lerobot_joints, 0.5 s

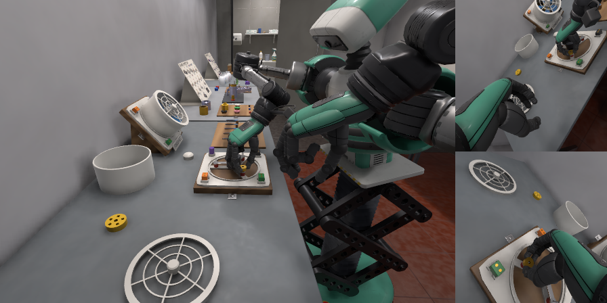R joints 114 19 -97 120 61 -80 92, 420 80 907, -1 1 -100, 97 25 0, 13, tips 15 32 124, 23 59 125, 6 61 125, -9 40 59, -21 40 54. L joints 109 108 -67 125 116 -80 -13, 365 357 1049, 0 -1 -100, -82 58 0, 24, tips 15 -27 124, 24 -67 125, 6 -66 125, -10 -41 66, -21 -39 60. Torso joints 179. Camera 523 656 1237, -9 -90 -43, -99 11 -1
{"right_j1.pos": 113.7, "right_j2.pos": 19.0, "right_j3.pos": -97.2, "right_j4.pos": 119.9, "right_j5.pos": 60.8, "right_j6.pos": -79.9, "right_j7.pos": 91.7, "right_grip.pos": 13, "right_thumb_x.pos": 14.8, "right_thumb_y.pos": 32.2, "right_thumb_z.pos": 123.7, "right_index_x.pos": 23.4, "right_index_y.pos": 59.3, "right_index_z.pos": 124.9, "right_middle_x.pos": 5.8, "right_middle_y.pos": 60.6, "right_middle_z.pos": 124.5, "right_ring_x.pos": -9.4, "right_ring_y.pos": 40.3, "right_ring_z.pos": 59.0, "right_little_x.pos": -21.1, "right_little_y.pos": 40.2, "right_little_z.pos": 53.5, "left_j1.pos": 109.3, "left_j2.pos": 107.5, "left_j3.pos": -67.0, "left_j4.pos": 124.9, "left_j5.pos": 115.7, "left_j6.pos": -79.6, "left_j7.pos": -13.2, "left_grip.pos": 25, "left_thumb_x.pos": 14.8, "left_thumb_y.pos": -27.4, "left_thumb_z.pos": 124.3, "left_index_x.pos": 24.2, "left_index_y.pos": -66.7, "left_index_z.pos": 125.4, "left_middle_x.pos": 6.2, "left_middle_y.pos": -66.3, "left_middle_z.pos": 125.3, "left_ring_x.pos": -9.9, "left_ring_y.pos": -40.7, "left_ring_z.pos": 65.5, "left_little_x.pos": -21.3, "left_little_y.pos": -39.1, "left_little_z.pos": 60.0, "t1.pos": 179.3}

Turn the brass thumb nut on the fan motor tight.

{"right_j1.pos": 112.8, "right_j2.pos": 6.1, "right_j3.pos": -95.7, "right_j4.pos": 109.7, "right_j5.pos": 67.2, "right_j6.pos": -102.1, "right_j7.pos": 121.4, "right_grip.pos": 0, "right_thumb_x.pos": 17.0, "right_thumb_y.pos": 44.1, "right_thumb_z.pos": 120.3, "right_index_x.pos": 22.4, "right_index_y.pos": 54.5, "right_index_z.pos": 123.6, "right_middle_x.pos": 5.9, "right_middle_y.pos": 55.0, "right_middle_z.pos": 122.4, "right_ring_x.pos": -10.4, "right_ring_y.pos": 42.0, "right_ring_z.pos": 55.8, "right_little_x.pos": -21.1, "right_little_y.pos": 41.2, "right_little_z.pos": 51.8, "left_j1.pos": 109.3, "left_j2.pos": 107.6, "left_j3.pos": -67.0, "left_j4.pos": 124.9, "left_j5.pos": 115.7, "left_j6.pos": -79.6, "left_j7.pos": -13.3, "left_grip.pos": 25, "left_thumb_x.pos": 14.9, "left_thumb_y.pos": -26.8, "left_thumb_z.pos": 124.3, "left_index_x.pos": 24.2, "left_index_y.pos": -66.8, "left_index_z.pos": 125.4, "left_middle_x.pos": 6.1, "left_middle_y.pos": -66.7, "left_middle_z.pos": 125.3, "left_ring_x.pos": -10.0, "left_ring_y.pos": -40.7, "left_ring_z.pos": 65.6, "left_little_x.pos": -21.3, "left_little_y.pos": -39.4, "left_little_z.pos": 59.7, "t1.pos": 179.1}
